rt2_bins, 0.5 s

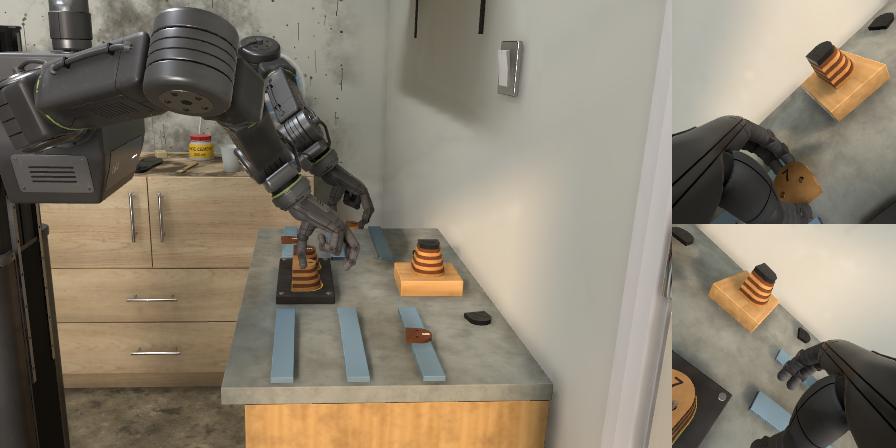R 470 -129 86, 0 0 -100, 100 -3 0, 57, tips 13 4 105, 20 74 106, 6 73 105, -8 34 53, -18 33 47. L 525 109 86, 1 0 -100, -100 1 -1, 35, tips 13 -14 104, 20 -61 105, 5 -61 105, -8 -35 48, -18 -35 43. Base. Camera 439 -1103 423, 5 96 -27, 100 -4 2

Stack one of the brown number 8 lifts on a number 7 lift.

0 190 76 115 129 129 111 73 128 128 128 128 128 128 128 128 128 128 128 130 128 128 130 83 96 136 128 128 129 191 128 128 128 128 128 128 128 128 128 128 128 128 128 128 128 128 128 128
